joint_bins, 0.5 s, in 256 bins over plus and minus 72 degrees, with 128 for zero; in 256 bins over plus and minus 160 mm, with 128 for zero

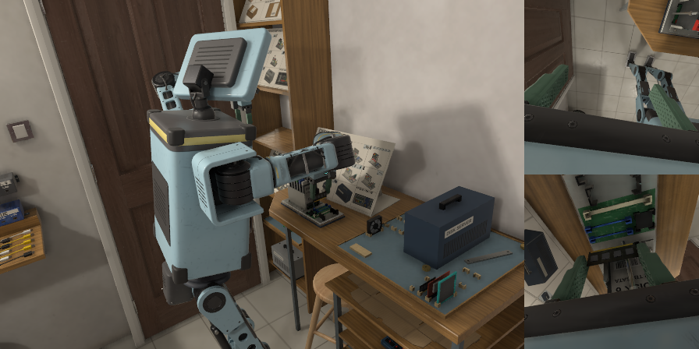R joints 100 1 -107 72 -79 65 -27, 468 76 91, -2 17 -98, -100 -10 1, 67. L joints 13 118 11 119 121 -88 31, 312 410 348, 0 0 -100, 0 -100 0, 110. Torso joints 508. Base. Camera -279 -1134 791, 36 85 -39, 90 -43 -12

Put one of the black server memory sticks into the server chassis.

125 127 126 127 124 124 129 132 128 128 128 128 128 128 128 255 128 128 128 128
